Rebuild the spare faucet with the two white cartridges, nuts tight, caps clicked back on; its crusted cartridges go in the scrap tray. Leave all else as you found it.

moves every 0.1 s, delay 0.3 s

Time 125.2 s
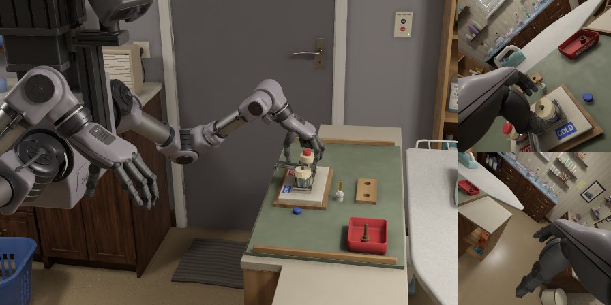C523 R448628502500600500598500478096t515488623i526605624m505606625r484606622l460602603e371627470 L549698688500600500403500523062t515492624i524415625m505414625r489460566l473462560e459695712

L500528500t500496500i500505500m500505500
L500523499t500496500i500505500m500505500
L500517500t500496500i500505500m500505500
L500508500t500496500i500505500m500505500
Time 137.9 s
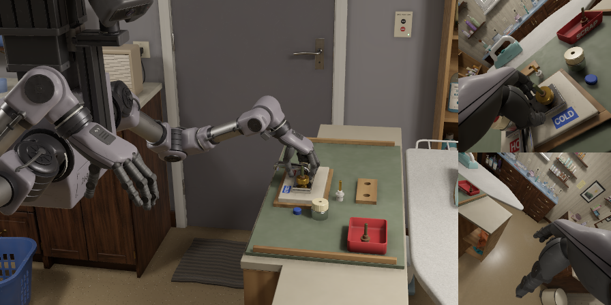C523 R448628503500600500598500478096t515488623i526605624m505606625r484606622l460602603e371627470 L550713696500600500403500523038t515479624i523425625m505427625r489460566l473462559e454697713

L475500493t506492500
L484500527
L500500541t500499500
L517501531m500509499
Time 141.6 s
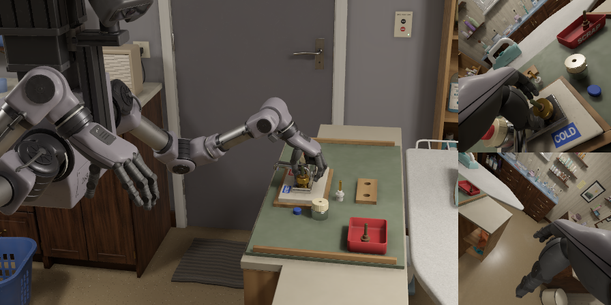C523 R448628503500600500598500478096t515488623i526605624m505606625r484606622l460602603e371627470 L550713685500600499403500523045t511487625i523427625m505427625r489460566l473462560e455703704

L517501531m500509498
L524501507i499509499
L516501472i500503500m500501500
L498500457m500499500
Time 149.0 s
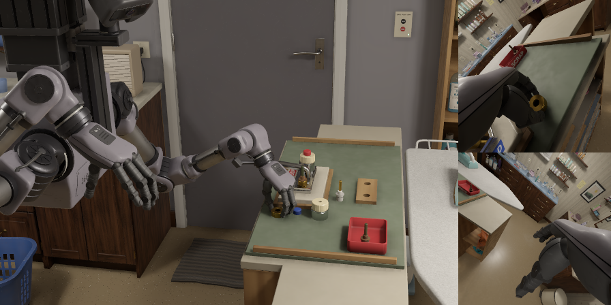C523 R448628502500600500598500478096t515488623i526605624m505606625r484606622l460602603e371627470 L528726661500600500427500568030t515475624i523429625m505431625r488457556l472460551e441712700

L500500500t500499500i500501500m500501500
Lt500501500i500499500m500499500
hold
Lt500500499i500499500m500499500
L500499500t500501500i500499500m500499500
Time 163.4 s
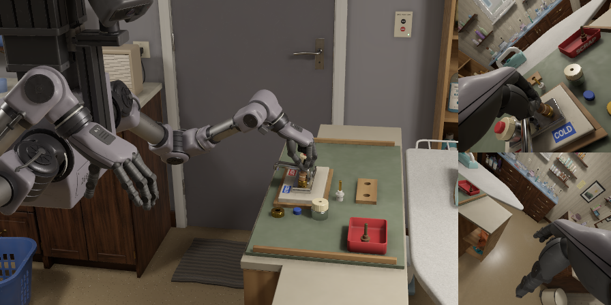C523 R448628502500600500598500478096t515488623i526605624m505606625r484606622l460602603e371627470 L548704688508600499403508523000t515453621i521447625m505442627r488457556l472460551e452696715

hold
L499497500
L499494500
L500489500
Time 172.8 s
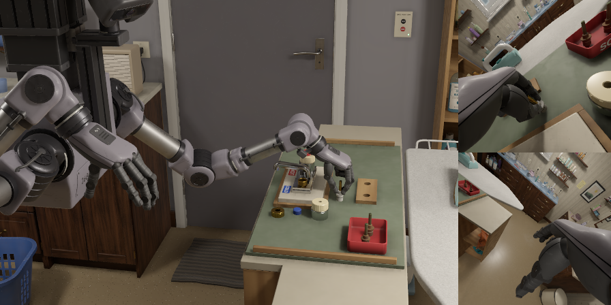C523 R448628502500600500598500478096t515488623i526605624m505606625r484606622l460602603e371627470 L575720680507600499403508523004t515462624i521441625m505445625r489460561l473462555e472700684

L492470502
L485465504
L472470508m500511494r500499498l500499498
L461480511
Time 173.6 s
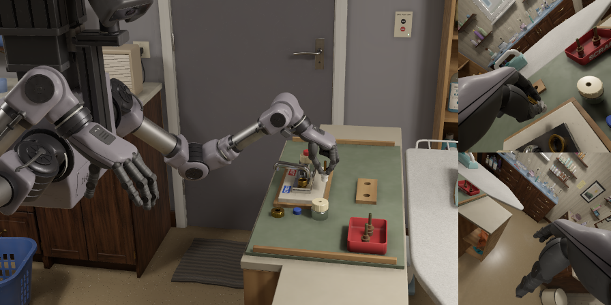C523 R448628502500600500598500478096t515488623i526605624m505606625r484606622l460602603e371627470 L560705685508600499403508523004t515462624i521441625m505445625r488458556l472461551e463700700

L486501504
hold
hold
hold
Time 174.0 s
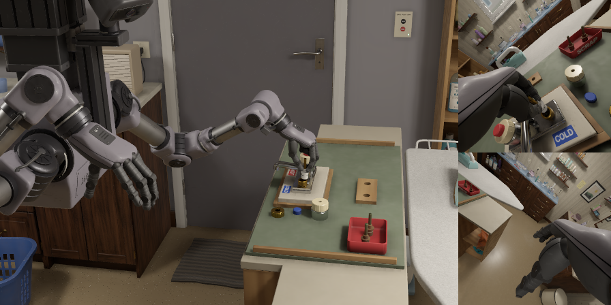C523 R448628502500600500598500478096t515488623i526605624m505606625r484606622l460602603e371627470 L549705688507600499403507522004t515462624i521441625m505445625r488458556l472461551e452697714

L500500500
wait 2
L499501500
L498503501500500499500
L498505501500500498500
L499506501
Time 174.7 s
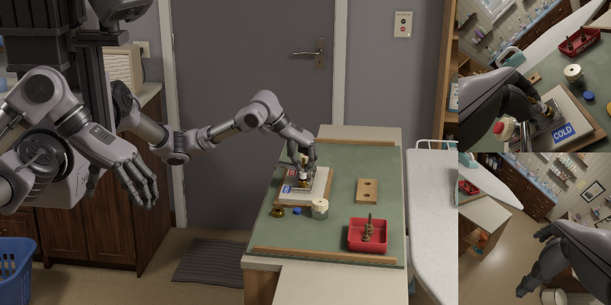C523 R448628502500600500598500478096t515488623i526605624m505606625r484606622l460602603e371627470 L549705688507600498403507523004t515462624i521441625m505445625r488458556l472461551e452696715

L500505501
L500506500
L500506500
L499508500
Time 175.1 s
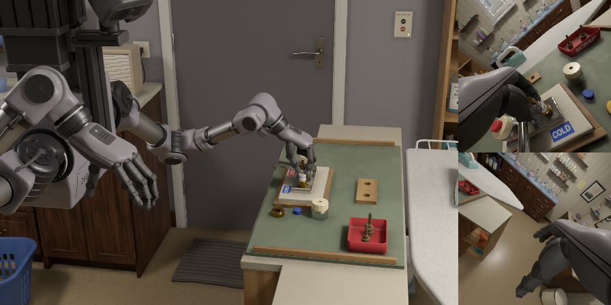C523 R448628502500600500598500478096t515488623i526605624m505606625r484606622l460602603e371627470 L548707688509600498403509523004t515462624i521441625m505445625r488458556l472461551e450697716

L499509500
L499510500
L499511500
L499511500
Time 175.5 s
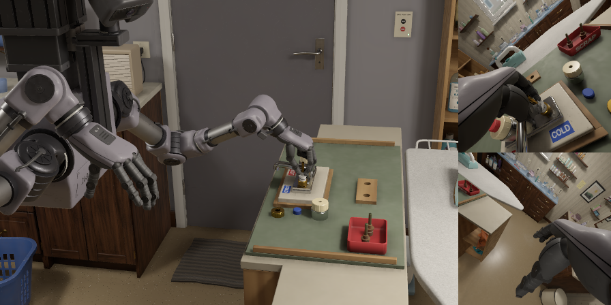C523 R448628502500600500598500478096t515488623i526605624m505606625r484606622l460602603e371627470 L548708688509600498403509523004t515462624i521442625m505445625r488458556l472461551e449697715

L499512500
L499512500
L499512500
L499512500
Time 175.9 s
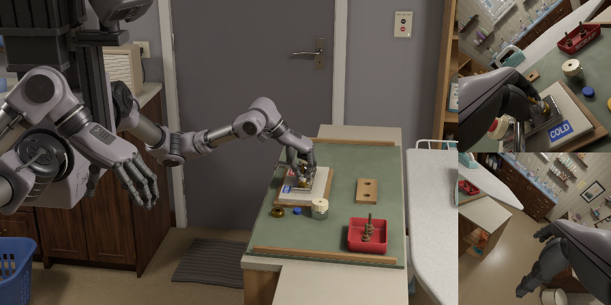C523 R448628502500600500598500478096t515488623i526605624m505606625r484606622l460602603e371627470 L548710688509600498403509523004t515463624i521442625m505445625r488458556l472461551e449698715

L499513500
L499515500t503476490i499513495r500499500l500499500
L498518500
L499501499500500500500
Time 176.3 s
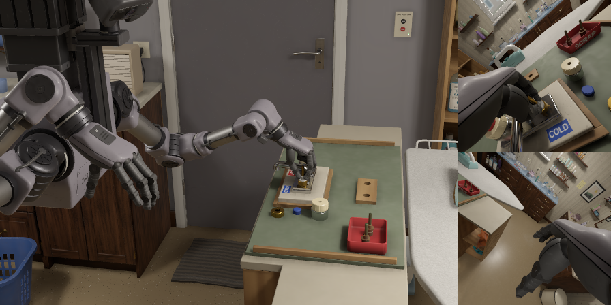C523 R448628503500600500598500478096t515488623i526605624m505606625r484606622l460602603e371627470 L549711688510600498403510523004t515463624i521442625m505446624r488458556l472461551e448699715

L499501500500500501500
hold
hold
hold
hold
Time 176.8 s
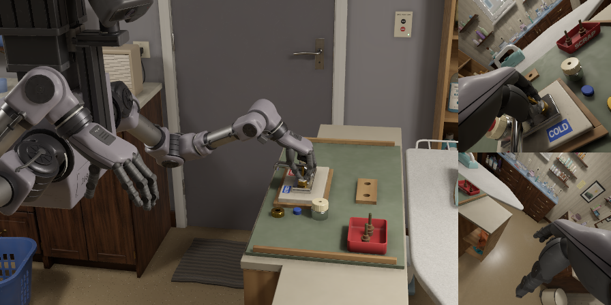C523 R448628502500600500598500478096t515488623i526605624m505606625r484606622l460602603e371627470 L548711688509600498403509523004t515463624i521442625m505445625r488457556l472460551e448699715

Lt503477491
L499501500t501489496i499506498m500505498
L499501500500499501500t500501500i500499500m500501500
L499501500500500501500m500499500
Lt500501500
Li500499500m500499500
Lt500501500m500498500
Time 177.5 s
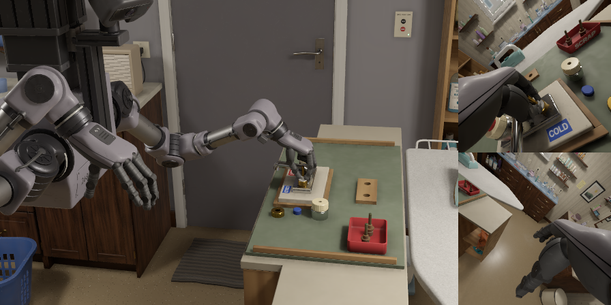C523 R448628502500600500598500478096t515488623i526605624m505606625r484606622l460602603e371627470 L548711688509600498403509522007t515464624i522440626m505445625r488457556l472460551e449699714

L499498500t500505500i500495500m500494500r500501501l500500501
L500491500t500511500i501491499m500488500r500501505l500501504
L500478499t500513500i501489499m500485500r500501505l501502505
L499467498t500512500i501490500m500488500r500501505l501502506
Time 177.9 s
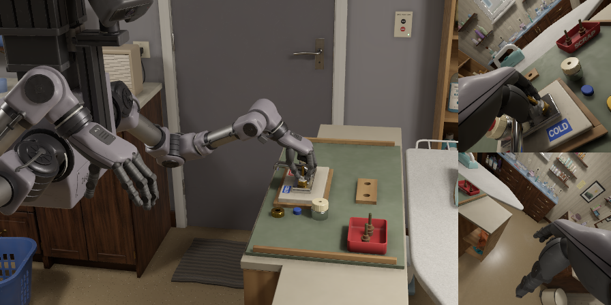C523 R448628502500600500598500478096t515488623i526605624m505606625r484606622l460602603e371627470 L548711689508600498403508523012t515466624i522437626m505441625r488457556l472460551e449698715

L494467492500503500500t500510500i501490500m500490500r500501505
L489473483500508501500t500510500i501491500m500491500r500501505
L485484477501512502500r500501503l500500501
L483493474501516503500i500498500l500500501
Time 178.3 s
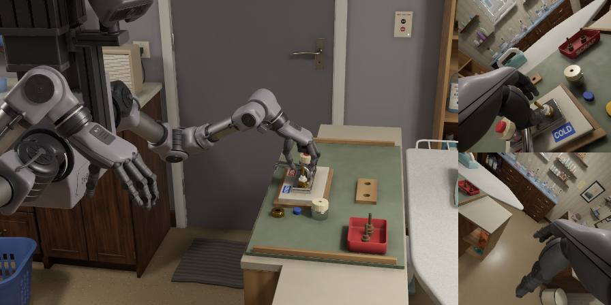C523 R448628502500600500598500478096t515488623i526605624m505606625r484606622l460602603e371627470 L547700687509600498403509524041t515481624i523424625m505425625r489459563l473462558e452694717

L482499472501518503500
L482501473501518503500
L484503476501518503500
L486505479501517503500
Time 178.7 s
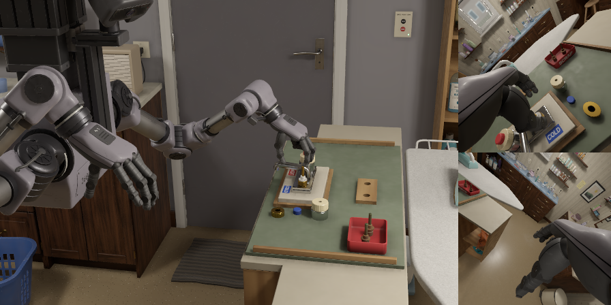C523 R448628502500600500598500478096t515488623i526605624m505606625r484606622l460602603e371627470 L540696677505600499410505544054t515487624i524419625m505419625r489460566l473462559e454693717

L487511479501515503500
L486519478500511502500
L487531480500506502500
L489539485500502501500
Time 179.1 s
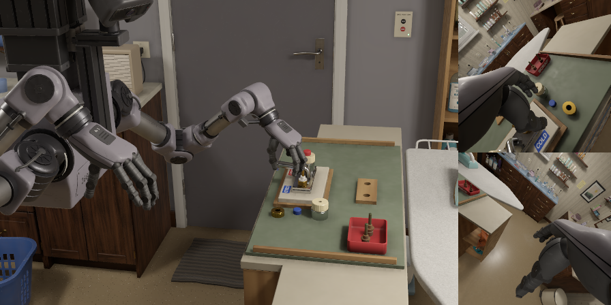C523 R448628502500600500598500478096t515488623i526605624m505606625r484606622l460602603e371627470 L533698668501600500423501564054t515488624i524419625m505419625r489460566l473462559e455697712

L494538491
L497529496
L500515500
L500506500
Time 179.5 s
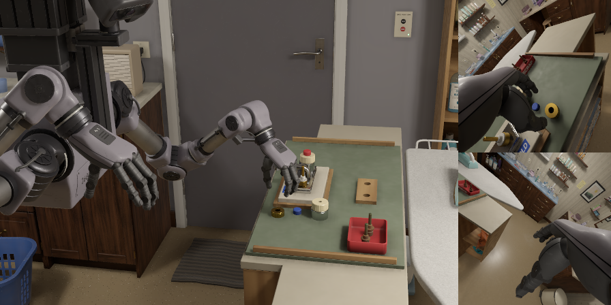C523 R448628502500600500598500478096t515488623i526605624m505606625r484606622l460602603e371627470 L528713661500600500427500568054t515488624i524419625m505419625r489460566l473462559e448707703

hold
hold
hold
L499511500t500496500i500504500m500503500
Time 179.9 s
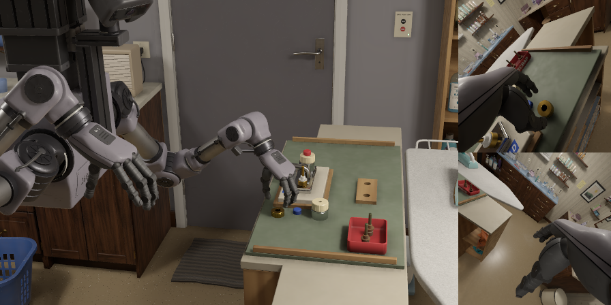C523 R448628502500600500598500478096t515488623i526605624m505606625r484606622l460602603e371627470 L528716661500600500427500568054t515488624i524419625m505419625r489460566l473462559e446709702

L498521499t500494500i500505500m500504500
L498524499i500505500m500504500
L500518499t500496500i500505500m500504500
L501510500t500497500i500504500m500504500
L500504500t500497500i500504500m500504500
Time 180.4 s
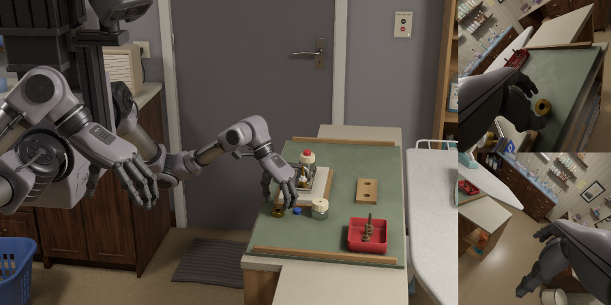C523 R448628502500600500598500478096t515488623i526605624m505606625r484606622l460602603e371627470 L527722661499600500427500568046t515483624i523423625m505422625r489460566l473462559e443711700

Lt500497500i500504500m500504500
Lt500497500i500504500m500504500
Lt500497500i500504500m500504500
Lt500501500i500499500m500504500
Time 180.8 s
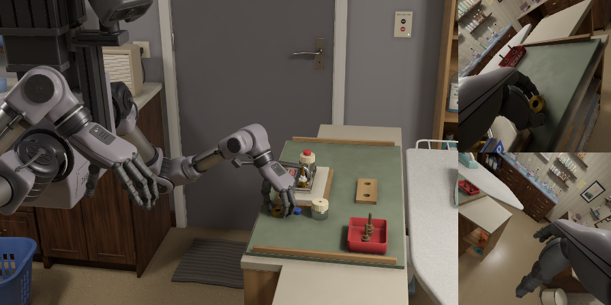C523 R448628502500600500598500478096t515488623i526605624m505606625r484606622l460602603e371627470 L528726661500600500427500568037t515480624i523428625m505427625r489460566l473462559e441712699

Lm500504500
L500498500t500497500i500501500m500501500
L500489500t500490498i500505499m500502499r500500499l500500499
L500478501t501488498r500500497l500500497
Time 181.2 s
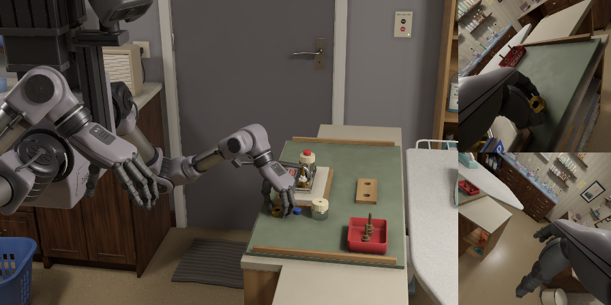C523 R448628502500600500598500478096t515488623i526605624m505606625r484606622l460602603e371627470 L528726661500600500427500568034t515480624i523429625m505431625r489460566l473462559e441712699

L502466504t501492499m500503499
L505458507t501491498i500505499m500504498r500500497l500500498
L510454513t501490498i500506499m500505498r500500497l500500498
L513458518500498500500t501489498l500500498
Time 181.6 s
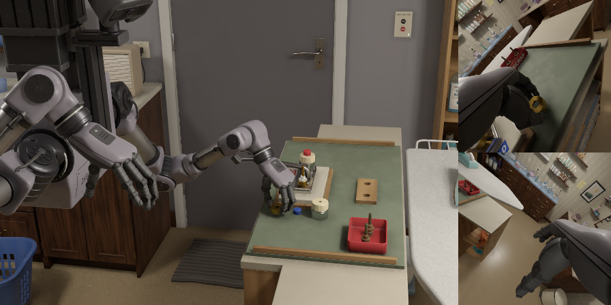C523 R448628502500600500598500478096t515488623i526605624m505606625r484606622l460602603e371627470 L528720661500600500427500568032t515477624i523430625m505431625r489460564l473462557e445709702

L512470517500492500500t501488498i499507499m500506499r500500497l500500498
L509484513500486500500l500499498
L506494509500483500500t501487497m500506498r500499497l500499498
L507496509500483500500i499507498l500499498
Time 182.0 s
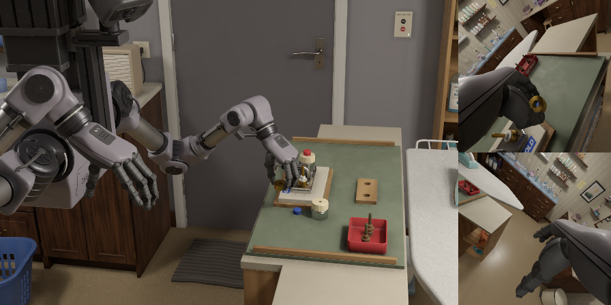C523 R448628502500600500598500478096t515488623i526605624m505606625r484606622l460602603e371627470 L532702667500600500425500567031t515477624i523430625m505431625r489460560l473462555e454698711

L507497510500482500500t501486497m500506498l500499498
L508497511500482500500i499508498r500499499
L508498511500483500500l500499499
L509499513501483500500t501485497m500507498r500499499
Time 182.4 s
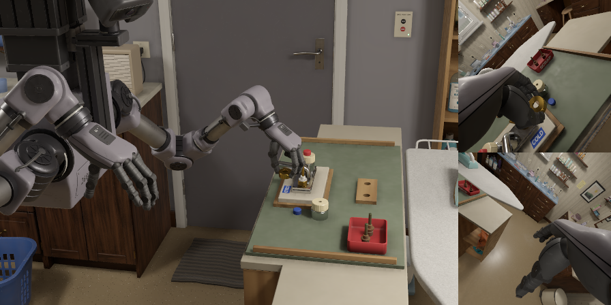C523 R448628502500600500598500478096t515488623i526605624m505606625r484606622l460602603e371627470 L535699671500600500412500547031t515477624i522431625m505432625r488459557l473461552e455700708

L510500515501483500500t501484496r500499499
L512500517501482500500
L513500518500482500500
L512500517500483500500
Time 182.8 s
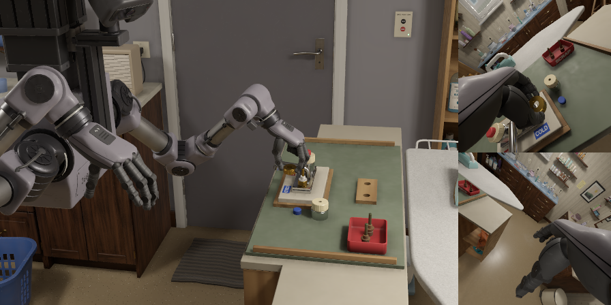C523 R448628502500600500598500478096t515488623i526605624m505606625r484606622l460602603e371627470 L539698676500600500403500523031t515477624i522431625m505432625r488458556l472460551e457702703

L511500516501483499500
L511500514501483499500
L509500512501486500500
L508500512501491500500
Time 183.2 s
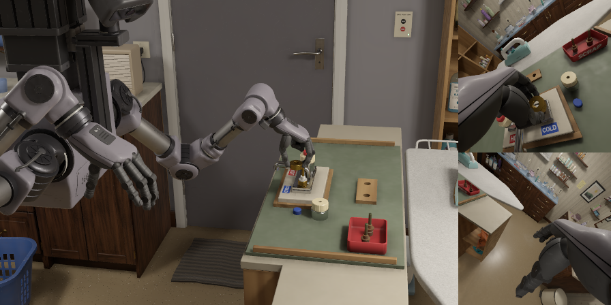C523 R448628502500600500598500478096t515488623i526605624m505606625r484606622l460602603e371627470 L544698683500600500400500497031t515477624i522431625m505431625r488457555l472460551e461703698

L505500507500496500500
hold
Lt503485497i499510498
L499500500501500500500
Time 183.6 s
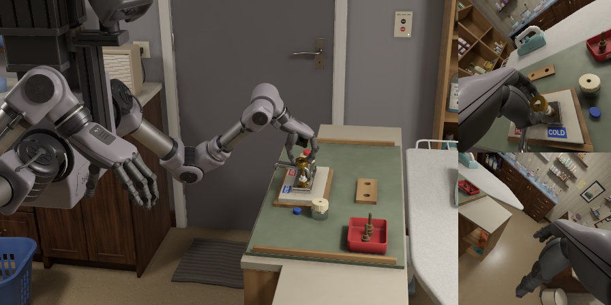C523 R448628502500600500598500478096t515488623i526605624m505606625r484606622l460602603e371627470 L548698688500600500402500480029t514476624i523430625m505433625r488457555l472460551e464702695

Lt502490498i499507498m500503499
L500500500
Lm500502499
hold
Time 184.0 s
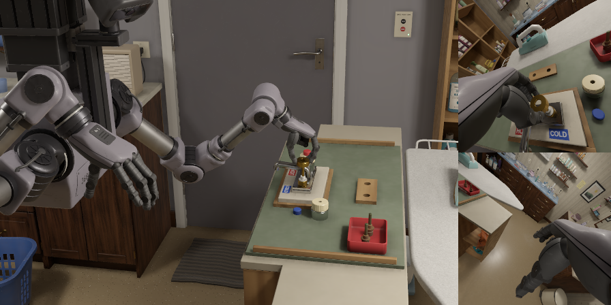C523 R448628502500600500598500478096t515488623i526605624m505606625r484606622l460602603e371627470 L548698688500600501402500480030t515476624i523430625m505433625r488457555l472460551e464703695

L500501500499500500500
L500507502497500500500
L500514505496500499500
L500520504
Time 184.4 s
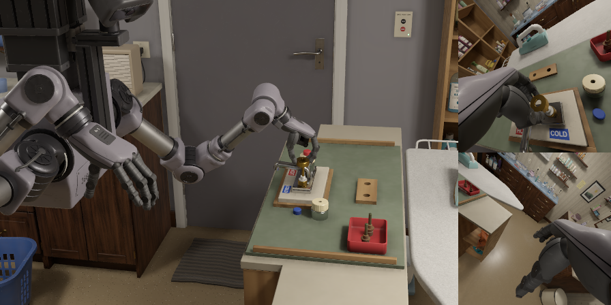C523 R448628502500600500598500478096t515488623i526605624m505606625r484606622l460602603e371627470 L549698688500600501402500480030t515476624i523430625m505433625r488457555l472460551e464702695

L500523501
L500522499
L500518500
L500514500
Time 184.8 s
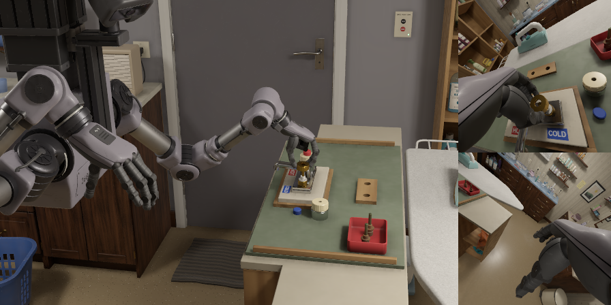C523 R448628502500600500598500478096t515488623i526605624m505606625r484606622l460602603e371627470 L549704690500600497402500480030t515476624i523430625m505433625r488457555l472460551e458704699

L501510500500502500500
L501506500500512500500
L501502500500523500500
L501501500500529500500t502487497i499508499m500503499
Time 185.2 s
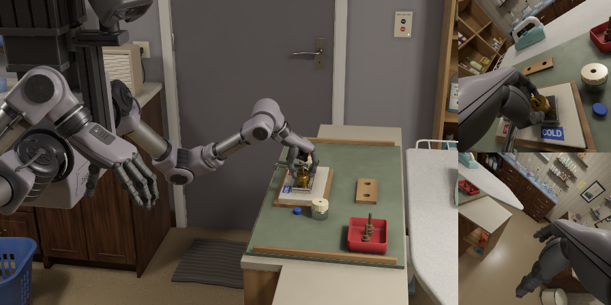C523 R448628502500600500598500478096t515488623i526605624m505606625r484606622l460602603e371627470 L549711689501600497402500480030t515476624i523430625m505433625r488457555l472460551e455706699

L501501500499528500500t501485497m500504499
L501501500499518500500t501484496i499509498
L500501499
L500501499500502500500
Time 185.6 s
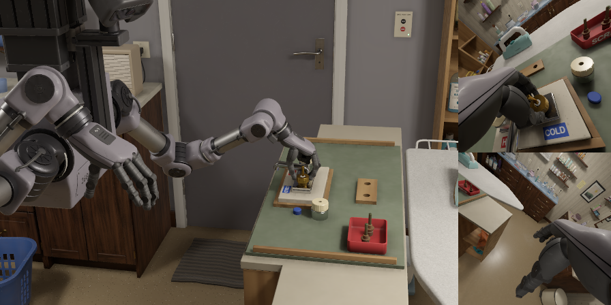C523 R448628502500600500598500478096t515488623i526605624m505606625r484606622l460602603e371627470 L549712689499600497401500512030t515477624i523430625m505434624r488457555l472460551e454700710

Lt502484496i499509498
hold
hold
Lt501492498i500505499m500502499
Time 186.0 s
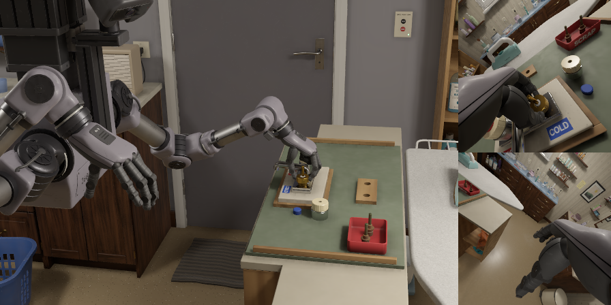C523 R448628502500600500598500478096t515488623i526605624m505606625r484606622l460602603e371627470 L549712689499600497403500523029t515477624i522431625m505434624r488457555l472460551e454698712

L500501500500499500500t499500500i500501500m500501500
Lt500501500i500499500m500499500
L499501499500500500500
L499502498502501500500t501500500i500499500m500498500
L498502499504501499500t500501500i500499500
L494502511503500499500i500498500m500498500
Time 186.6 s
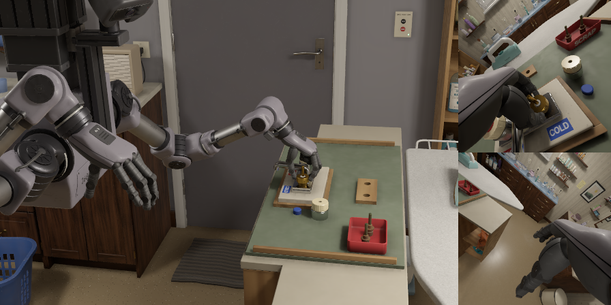C523 R448628502500600500598500478096t515488623i526605624m505606625r484606622l460602603e371627470 L549712689499600497403500522033t515479624i523429625m505433625r488457555l472460551e453698711

L490501521t500501500
L488500501
L491500472i499506499
L506501463i499511499
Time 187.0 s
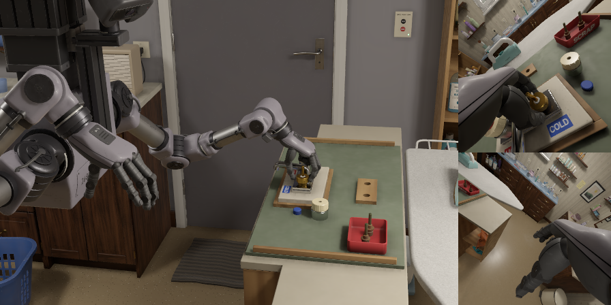C523 R448628502500600500598500478096t515488623i526605624m505606625r484606622l460602603e371627470 L547713693500600500403500523039t515479624i523421626m505430625r488457555l472460551e450696716

L519501478i499512499m500507499
L522500513i500503500m500508498
L514499539i500499500m500501499r500501502l500501502
L495499540t496493499m500498500
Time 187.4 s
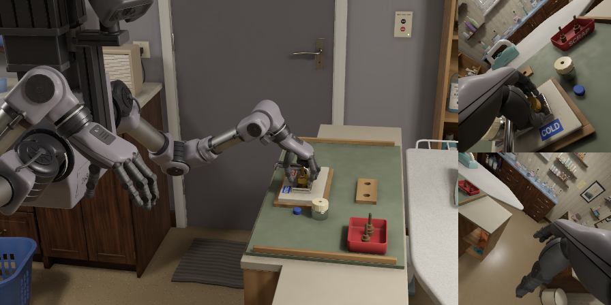C523 R448628502500600500598500478096t515488623i526605624m505606625r484606622l460602603e371627470 L549713683500600500403500523036t515480624i523429625m505429625r488457555l472460551e455703703

L480498517t496489499
L475501483t499497500m500498501r500501504l500501503
L486501462i500499500m500498500r500501505l500501504
L506501460t501501500r500501505l500501504
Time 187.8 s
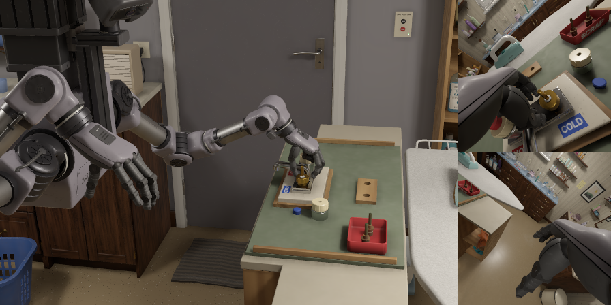C523 R448628503500600500598500478096t515488623i526605624m505606625r484606622l460602603e371627470 L549713695500600500403500523036t515479624i523428625m505429625r488458557l473461553e451695716

L519502478t501501500i499511499m500504499
L523500514i500503500m500505499r500500502
L515499539m500501500
L495499539i500499500
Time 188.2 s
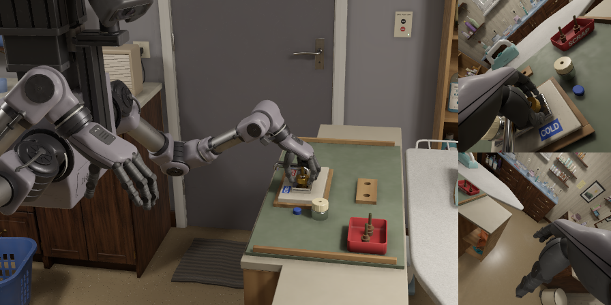C523 R448628502500600500598500478096t515488623i526605624m505606625r484606622l460602603e371627470 L549713684500600500403500523037t515479624i523427625m505426625r489460563l473462557e455703703

L480498518t496489499i500499500
L475501483t499497500r500500501l500500501
L485500463
L506501462t500501500l500500501
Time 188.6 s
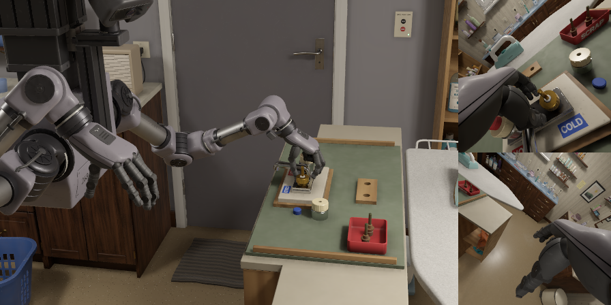C523 R448628503500600500598500478096t515488623i526605624m505606625r484606622l460602603e371627470 L549713695500600500403500523037t515480624i523427625m505427625r489459564l473462557e451696716

L520502479i499511499
L523500513i500503500m500505499
L515499538i500500501m500501500r500501501
L494499539i500499500
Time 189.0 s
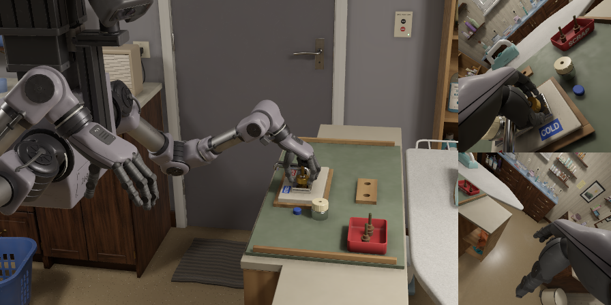C523 R448628502500600500598500478096t515488623i526605624m505606625r484606622l460602603e371627470 L549713684500600500403500523038t515479624i523427625m505426625r489459565l473462559e455703703

L480498518t497489500i500499500
L475501484t500497500l500500501
L486501462
L506501460t500501500
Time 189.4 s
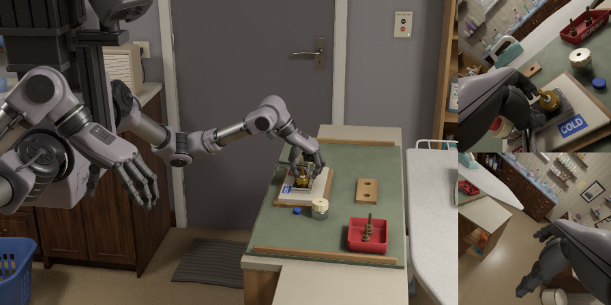C523 R448628503500600500598500478096t515488623i526605624m505606625r484606622l460602603e371627470 L549713695500600500403500523038t515480624i523427625m505427625r489460566l473462559e451695716

L519501477t500501500i499511499
L522500514i500503499
L515499539
L495499540i500499500
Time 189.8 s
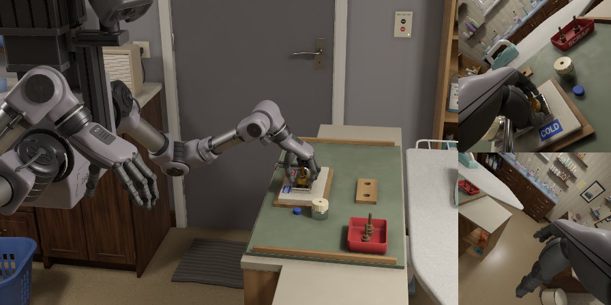C523 R448628502500600500598500478096t515488623i526605624m505606625r484606622l460602603e371627470 L549713683500600500403500523038t515479624i523427625m505426625r489460566l473462560e455703703

L480498518t497490499
L476501483t499497500
L486501462t500499500
L506501461t500501500
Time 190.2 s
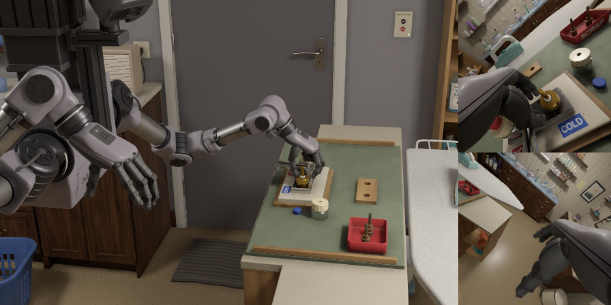C523 R448628503500600500598500478096t515488623i526605624m505606625r484606622l460602603e371627470 L549713695500600500403500523038t515480624i523427625m505427625r489460566l473462560e451695716

L519502478i499510499
L523500514i500502500m500505499
L515499539m500501500
L494499539t496494499
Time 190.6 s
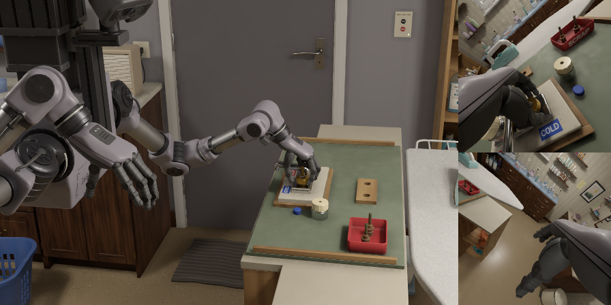C523 R448628502500600500598500478096t515488623i526605624m505606625r484606622l460602603e371627470 L549713683500600500403500523038t515480624i523427625m505426625r489460566l473462560e455703703

L479498518t497489499m500499500
L475501484t500497500
L487501462
L507501461
